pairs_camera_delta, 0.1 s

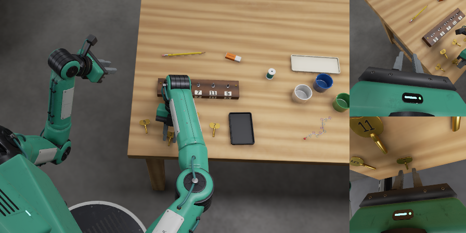R -17 76 1253, -13 84 52, 98 19 -8, 24. L -225 -170 1226, 49 -7 87, 63 72 -30, 25. Camera 1212, 1 -40 -92

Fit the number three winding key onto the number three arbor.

R: position x=-1 y=+1 z=+5 rotation rx=-0.1 ry=-0.4 rz=-0.9 | L: position x=+0 y=+0 z=+0 rotation rx=+0.1 ry=+0.0 rz=+0.0
